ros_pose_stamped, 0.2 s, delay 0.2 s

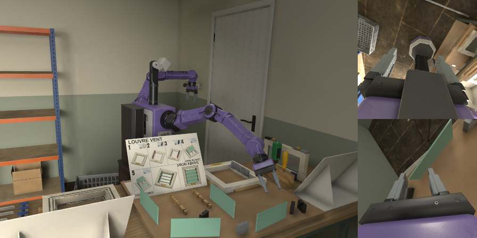R 120 -965 158, -14 -67 -73, -70 59 -40, 49. L 531 183 366, -1 0 -100, 0 -100 0, 94. Base. Camera -868 -1629 708, 56 80 -22, 82 -57 3
right_pose: {position: {x: 0.1200, y: -0.9652, z: 0.1578}, orientation: {x: 0.334, y: -0.868, z: 0.308, w: 0.202}}
right_gripper: {position: 0.0489}
left_pose: {position: {x: 0.5314, y: 0.1827, z: 0.3657}, orientation: {x: 1.000, y: 0.000, z: -0.004, w: 0.000}}
left_gripper: {position: 0.0940}
base: {forward: 0.0000, left: 0.0000, turn_left: 0.000}

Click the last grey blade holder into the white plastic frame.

right_pose: {position: {x: 0.1093, y: -0.9656, z: 0.1579}, orientation: {x: 0.333, y: -0.868, z: 0.309, w: 0.198}}
left_pose: {position: {x: 0.5223, y: 0.1807, z: 0.3705}, orientation: {x: 1.000, y: 0.001, z: 0.000, w: 0.000}}
base: {forward: 0.0272, left: 0.0002, turn_left: -0.016}
